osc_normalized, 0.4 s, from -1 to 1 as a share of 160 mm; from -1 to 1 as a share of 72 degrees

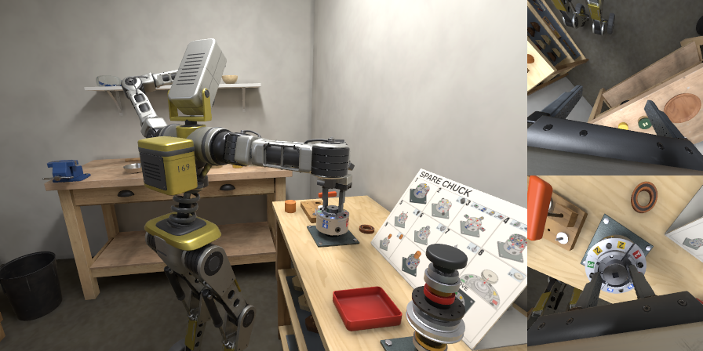R 311 -416 120, -2 0 -100, -1 -100 0, 49. L 331 316 410, 0 0 -100, 0 100 0, 110. Base. Camera -552 -799 509, 74 60 -28, 62 -78 -3

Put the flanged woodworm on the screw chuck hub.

[0.041, 0.113, 0.122, 0.015, 0.060, -0.420, 0.11, 0.000, 0.000, 0.000, 0.000, 0.000, 0.000, -1.00, 0.000, 0.000, 0.000]
